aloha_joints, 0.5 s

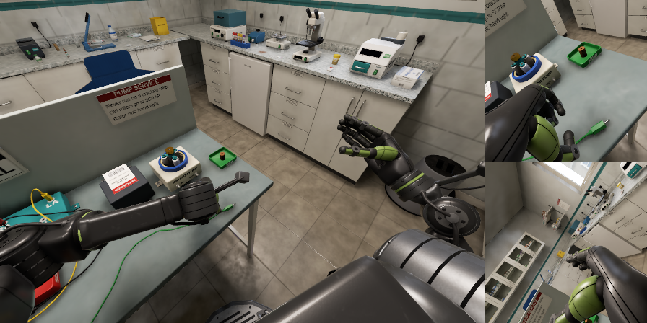R joints -30 13 67 142 -81 44 -124, 297 -388 306, 73 66 18, 66 -75 3, 96, tips 15 -12 123, 21 106 124, 4 106 125, -13 107 122, -28 104 102. L joints 69 9 -88 110 -148 93 -78, 413 -89 63, 1 -18 -98, -100 -4 0, 15, tips 17 -26 106, 17 -68 107, 6 -44 75, -10 -40 66, -22 -39 60. Torso joints 445. Base. Camera 94 -37 556, 64 -30 -71, -42 -91 0
[1.207, 0.158, -1.540, 1.920, -2.590, 1.629, -1.357, 0.15, 0.017, -0.026, 0.106, 0.017, -0.068, 0.107, 0.006, -0.044, 0.075, -0.010, -0.040, 0.066, -0.022, -0.039, 0.060, -0.526, 0.220, 1.168, 2.480, -1.421, 0.766, -2.156, 1.00, 0.015, -0.012, 0.123, 0.021, 0.106, 0.124, 0.004, 0.106, 0.125, -0.013, 0.107, 0.122, -0.028, 0.104, 0.102, 0.445, 0.000, 0.000, 0.000]

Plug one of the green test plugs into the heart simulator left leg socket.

[1.188, 0.123, -1.572, 1.879, -2.616, 1.619, -1.308, 0.16, 0.017, -0.026, 0.106, 0.017, -0.068, 0.107, 0.006, -0.044, 0.075, -0.010, -0.040, 0.066, -0.021, -0.039, 0.060, -0.526, 0.222, 1.170, 2.479, -1.420, 0.766, -2.156, 1.00, 0.015, -0.012, 0.123, 0.021, 0.106, 0.124, 0.004, 0.106, 0.125, -0.013, 0.107, 0.122, -0.028, 0.104, 0.102, 0.445, 0.000, 0.000, 0.000]
